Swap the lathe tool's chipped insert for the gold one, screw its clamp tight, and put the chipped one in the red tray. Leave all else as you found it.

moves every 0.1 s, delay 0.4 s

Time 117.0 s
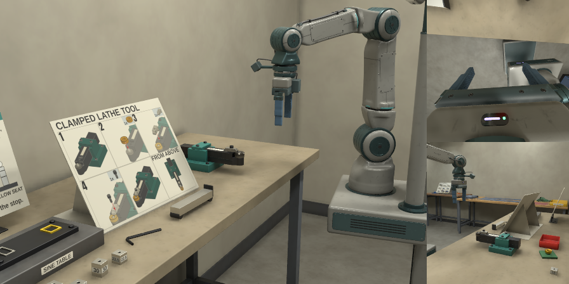C514 R554583638500600500533500594110e631514679

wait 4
R503496506502500504500e511500504
R506492513503501508500
R511487519505502513500
R511486524506502516500
R512484526507502517500
R513484527507502518500
R513484526507502517500
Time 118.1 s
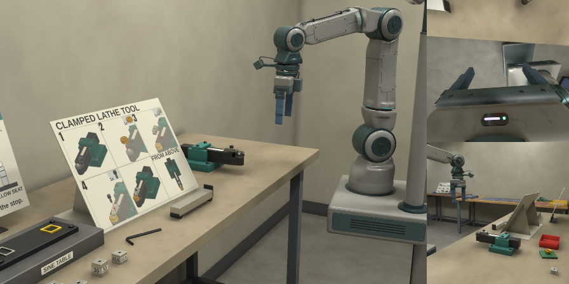C514 R555581640495600502533500594110e636514681

R512485523507502516500
R509488519506502513500
R506492513504502509500
R503496507502501504500
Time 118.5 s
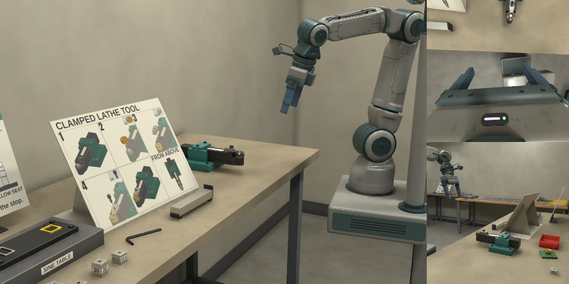C514 R560575650472595511536500593110e655516683

hold
R500500501
hold
hold
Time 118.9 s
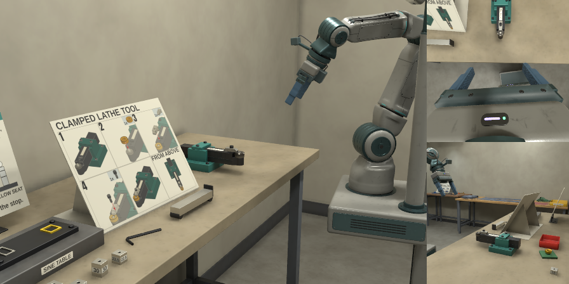C514 R564570658455587518539500592110e670521684

hold
B499500501
B495500510
B486500526
R501500499 B475499545
R502499498 B466498560
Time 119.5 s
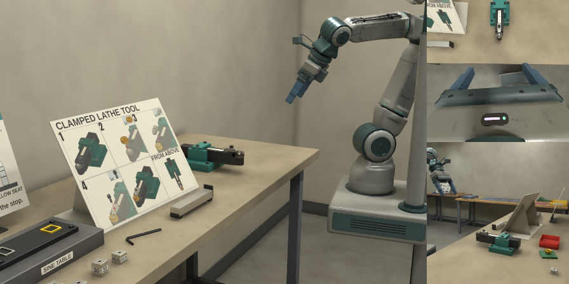C514 R564570659454587519539500592110e671521684

B462498569
B461497571
B463498567
B468498557
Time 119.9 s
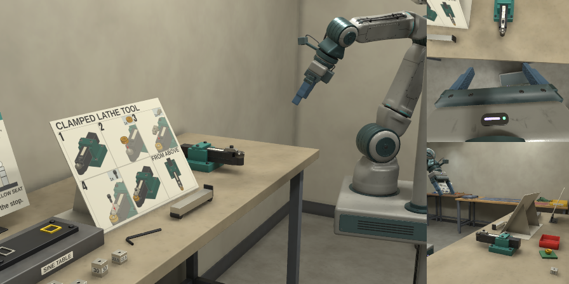C514 R570570653453587516533500594110e675521684

B476499541
B487499524
B498500510
R498501501500500500500 B508500511
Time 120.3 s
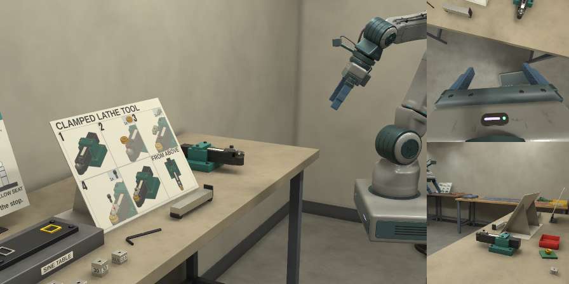C514 R592570633451587507514500599110e689521685

B518500525
B527501543
B535501558
R499500499 B541502568
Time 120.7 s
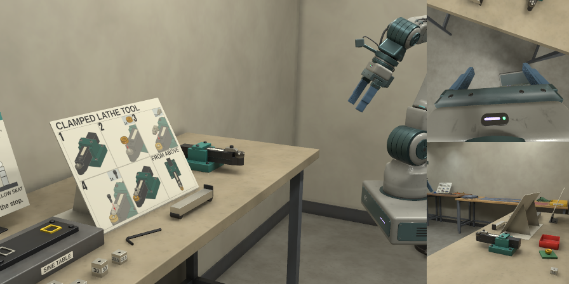C514 R603570627450587503506500600110e694521686

R500500499 B546503575
B549504581
B550504582
B549504579
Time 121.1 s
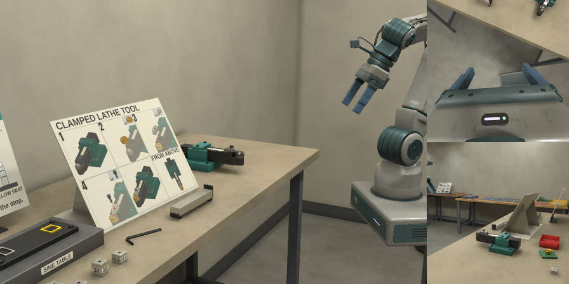C514 R597570620450587498496500600110e683521688

B546504574
B542503567
B536502556
B529502544
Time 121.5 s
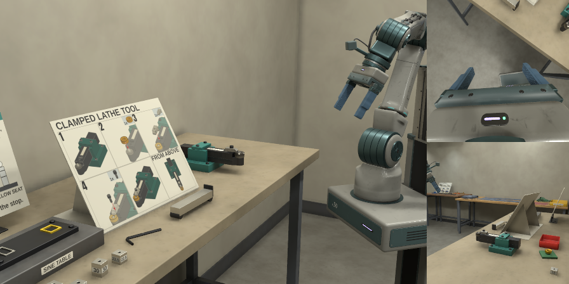C514 R592570602452587487474500597110e661521687

B520501532
B510501516
R500499501
hold
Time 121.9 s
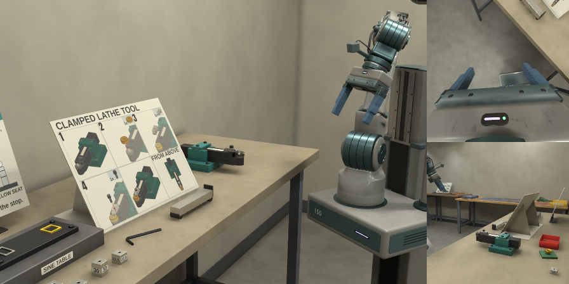C514 R590570585455587478456500590110e641521683

hold
hold
hold
R499500502500502500460
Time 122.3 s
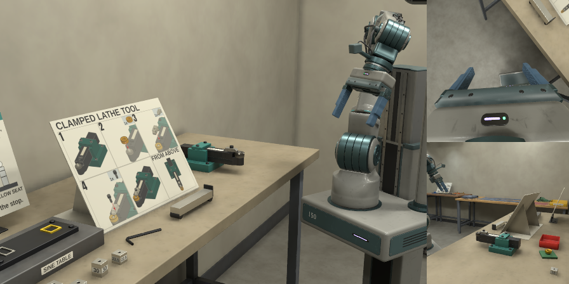C514 R590570580457587476451500587110e635521680

R493503510501509499500
R486507520501519497500
R478511533501531495500e508500493
R472513541501539494500e507499490
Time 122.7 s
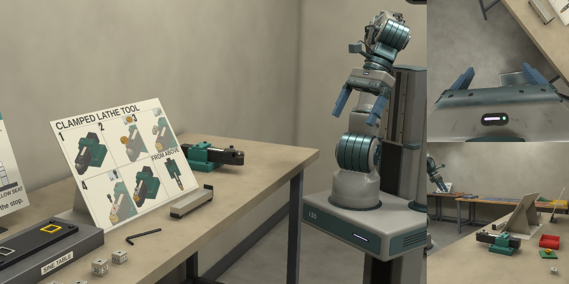C514 R590570581457587476451500587110e635521681

R469514546501543493500e507498485
R468515547500545493500e506497482
R469515547499545494500
R468515548498545494500
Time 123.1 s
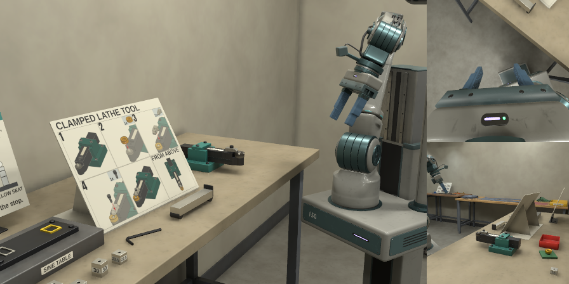C514 R583573590456589491481501598070e638521679

R468515548497545494500
R468515547496545495500
R468515547495545496500
R469515547495544497500
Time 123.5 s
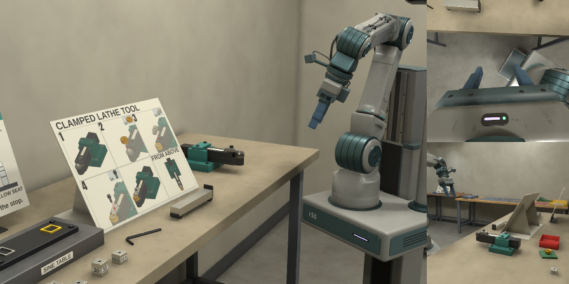C514 R570579609467593515542500591070e640520672

R468515547494544498500
R468515547494544499500
R468515547494545501500
R468515547494545501500
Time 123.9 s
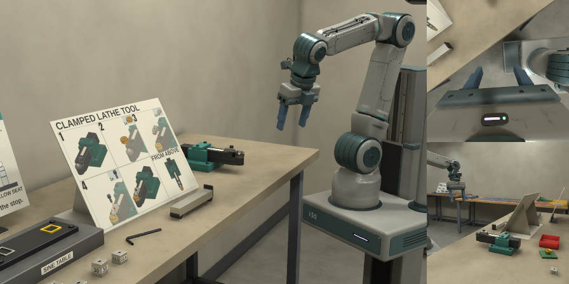C514 R556585628488596524588500547070e637518663

R468514547494544503500
R468515547494544504500
R469515547495544505500
R469515546496544505500
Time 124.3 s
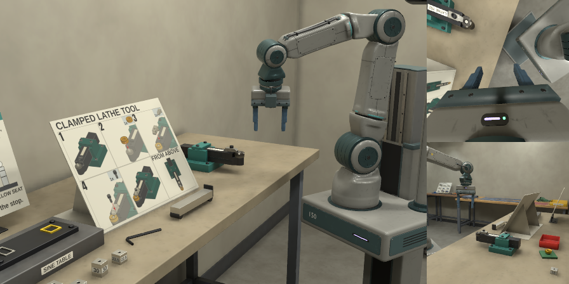C514 R543592647503598518599499486070e627515656

R469514545497542506500
R471513541497539506500
R478510532498530505500
R485507521499521504500
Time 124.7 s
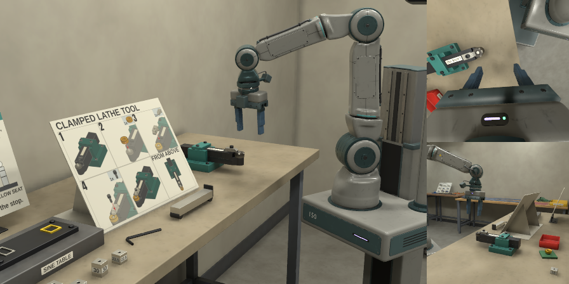C514 R530598666507600506571500430070e612514653

R493503510500511502500
hold
R499500500
hold
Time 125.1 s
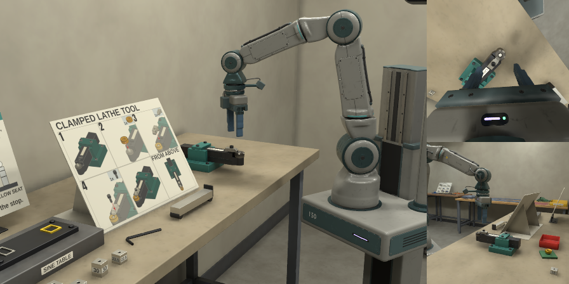C514 R519603681502600500529499404070e598515655

hold
hold
hold
R499509500500500500460
R497518501500500500460
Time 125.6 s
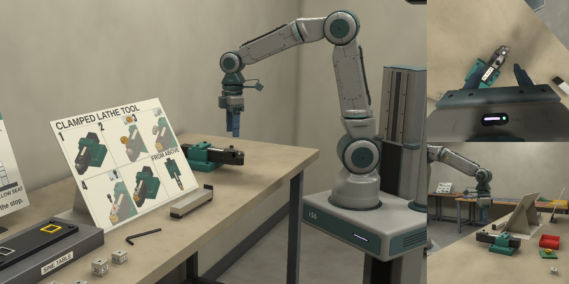C514 R518603683501600500523500403070e596516655

R497523501500500500463
R497520501
R499515500
R499511500
R500509500
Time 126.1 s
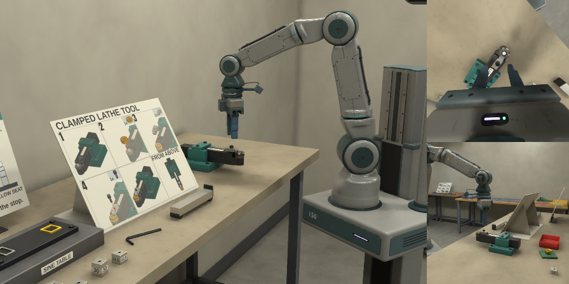C514 R518606683501600500523500403030e594516655

R500507500
R500504500
hold
R500501500500500500479
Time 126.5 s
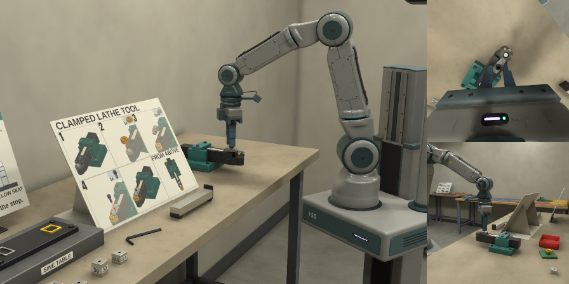C514 R517613683500600500523500403021e591517655

hold
hold
hold
hold
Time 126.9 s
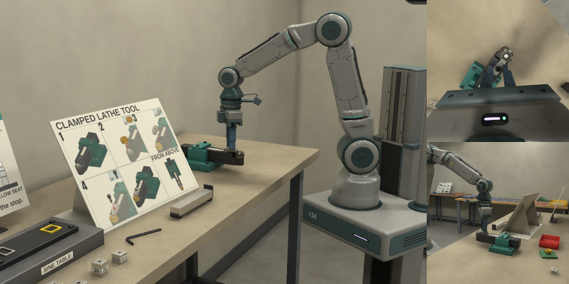C514 R517615683500600500523500403021e590517655

hold
R500501502500477500500
R500501502500453500500
R500501502500441500500
R500501502500440500500
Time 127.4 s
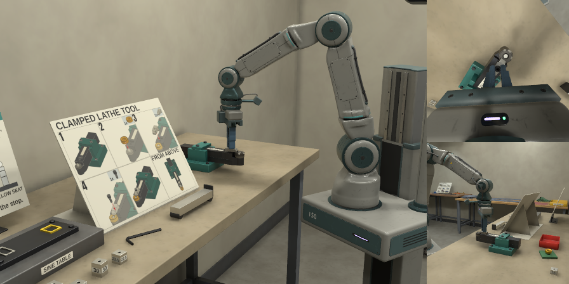C514 R517615682500600500523500403012e590517655

R499501502501440500500
R499501503501440500500
R499501503500440500500
R498501503500440500500
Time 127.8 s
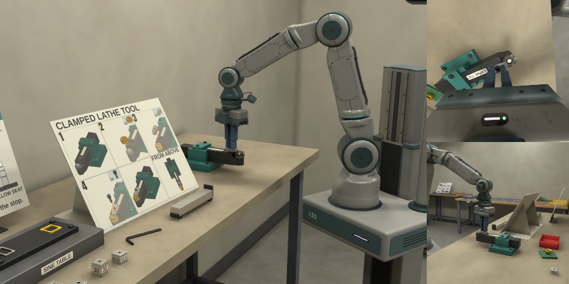C514 R517615682500600499575499433012e591517656

R498501503500440500500
R498501503501440500500
R497500503501440500500
R497500503500440501500
